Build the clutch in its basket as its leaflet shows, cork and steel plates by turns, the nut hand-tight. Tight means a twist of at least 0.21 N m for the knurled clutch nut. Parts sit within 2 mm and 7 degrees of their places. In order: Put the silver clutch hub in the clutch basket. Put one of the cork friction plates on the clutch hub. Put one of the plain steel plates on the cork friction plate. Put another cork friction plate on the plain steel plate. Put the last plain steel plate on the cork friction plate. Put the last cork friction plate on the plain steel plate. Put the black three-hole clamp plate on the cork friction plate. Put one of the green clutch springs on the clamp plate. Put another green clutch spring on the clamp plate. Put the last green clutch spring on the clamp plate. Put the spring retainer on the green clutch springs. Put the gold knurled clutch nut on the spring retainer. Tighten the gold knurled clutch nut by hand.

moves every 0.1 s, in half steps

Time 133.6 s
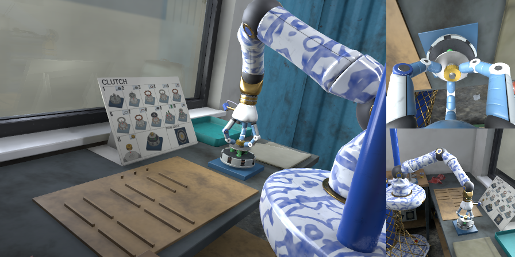C515 R554582517500600500594500535036t500473632i523513632m479513632e542481446

R500498500501392498500i499500500
R502498501501392498500
R500498500500392500500m499500500e523482507
R500500500500390500500i500500501
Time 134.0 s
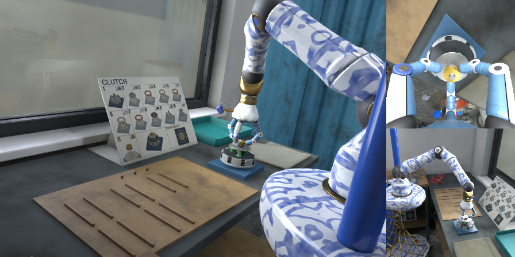C515 R554581517500600500547500588036t500473632i522513632m478513632e547476447

R500500500501390498500m499500500
R500500500501392498500
R500498500500392500500
R502498501498392499500e524488510
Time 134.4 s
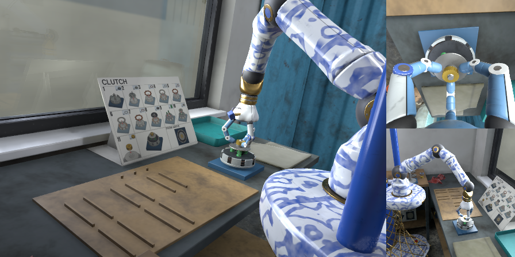C515 R554581517500600500456500590037t500473632i522513633m477513633e554472449

R502500501499392497500
R500500500501392498500
R500498500500392500500
R501500498500392500500i501500500
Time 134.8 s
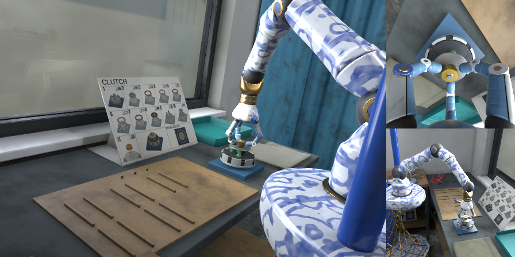C515 R554581517500600500404500529037t500473632i522513633m477513632e560470452

R500500500501392498500
R500498500501392498500e526494506
R500500500500392500500
R500500500500390500500
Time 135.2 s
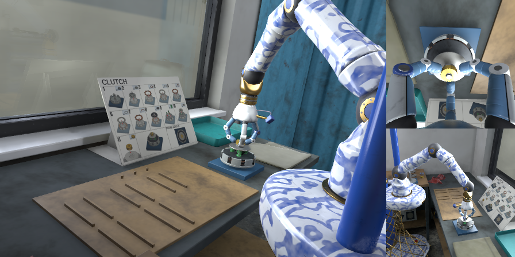C515 R554582517500600500414500448037t500473632i523513633m477513632e567468454

R502498501501390498500
R502498501501392498500
R500500500501392498500e527498509
R501500498500400500500
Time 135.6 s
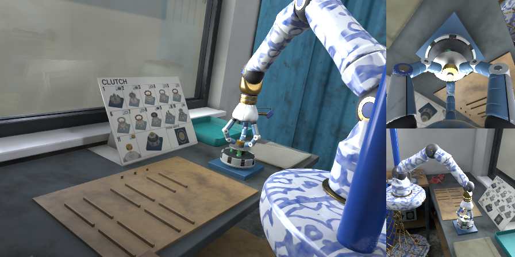C515 R554581517500600500471500404037t500473632i523513633m477513632e574467456

R501500498500438500500
hold
hold
hold
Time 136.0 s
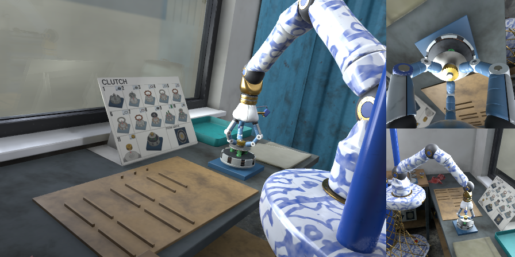C515 R554581517500600500498500400037t500473632i523513633m477513632e576467457

R500500500500504500500t500505500i495498500m504497500
R500500500500506500500
R500500500500508500500t500505500i495498500m504498500
R501500498500512500500t500498500i495497500m504498500
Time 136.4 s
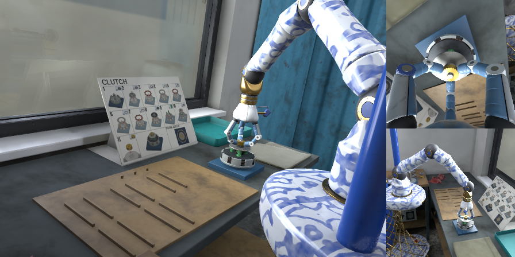C515 R554581517500600500493500400029t500477633i519511633m481511633e576467457

R501500498500516500500t500499499i498499499m501499499
R500500500500520500500t500503498i495497497m504497497
R500500500500542500500t500507497i493496495m507496495
R500500500499570502500t500507497i492496495m508495495
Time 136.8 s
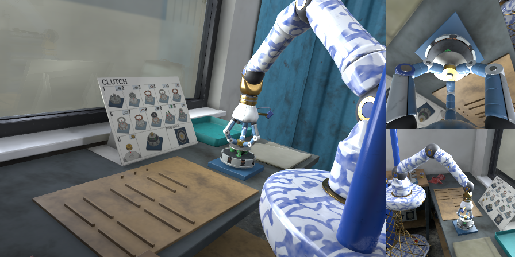C515 R554582517500600500474500403027t500477632i518510632m482511632e574467456

R500498500499592502500e469502491
R500498500499606502500i492497495
R500498500500610500500
R501498498500612500500m507494495
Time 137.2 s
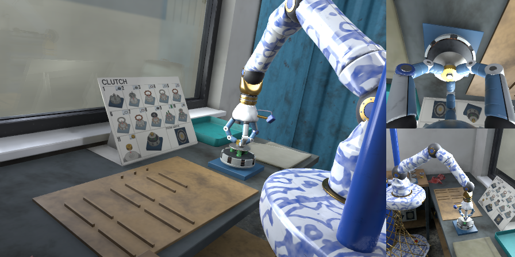C515 R554582517500600500409500458026t500477632i517510632m482511632e567468454

R501498498499612502500
R501498498499612502500e465508489
R501498498500612500500
R499498497500612500500
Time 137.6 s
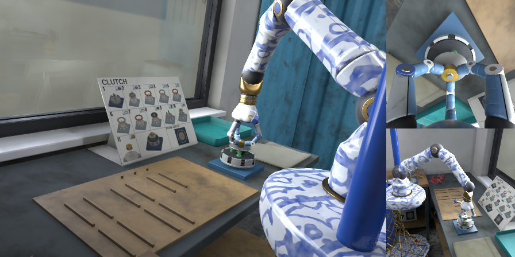C515 R554582517500600500405500531026t500478632i517510632m481511632e560470452

R500498496499612502500
R500498496499612502500e468514488
R500498496499614502500
R500498496500612500500t500504498m508493494
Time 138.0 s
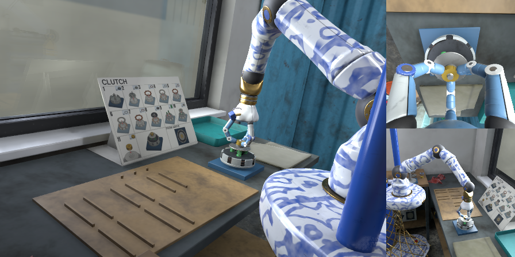C515 R554582517500600500472500596026t500479631i517511632m481511632e554473450

R500498496500612500500i494495495
R498498495501612503500e468518488
R498498495501612503500i493494495
R498498495500612500500m508492495
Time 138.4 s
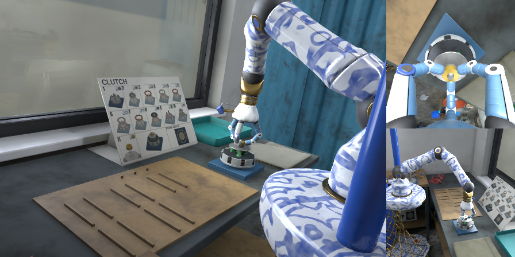C515 R555582517500600500554500584026t500479631i518511632m482512632e547477448

R498498495500612500500
R496498494499612502500i492495495
R496498496499612502500m507492495e474522489
R496500496500612500500
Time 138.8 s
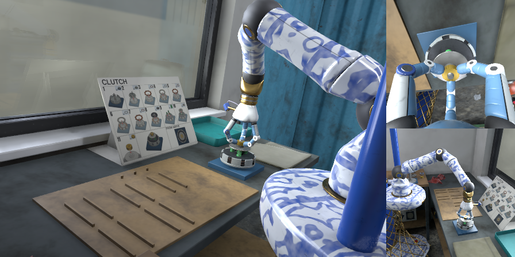C515 R555582517500600500599500514026t500479631i519511632m483511632e542482446

R496500496500612500500i491495494
R496500496499612502500e479522492
R496500496499612502500
R496500496500606500500m506493495
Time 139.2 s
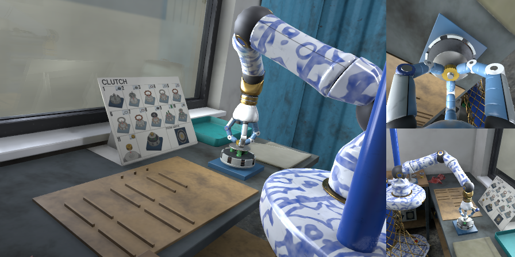C515 R555582517500600500575500434026t500478632i519510632m483510631e538486445

R495500497500566500500
hold
hold
hold
R500500500500500500500
